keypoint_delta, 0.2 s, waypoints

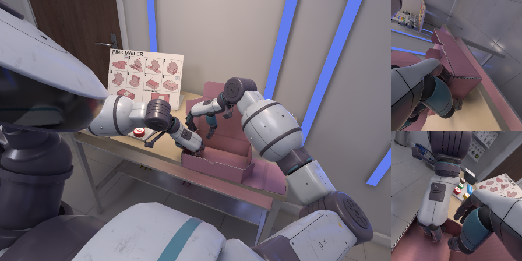R 41 531 737, -2 99 11, -90 -7 44, 47, tips 21 25 153, 30 91 155, 6 92 155. L -2 614 726, 2 83 56, -95 -15 26, 7, tips 22 -46 150, 29 -73 152, 6 -72 154. Base. Camera 1445, 2 58 82, 100 -4 0

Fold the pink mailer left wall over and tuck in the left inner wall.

R500500500496500502504500498t500500501i500500500m500500500 L500500500507500498494498501t501492498i500504499m501507498
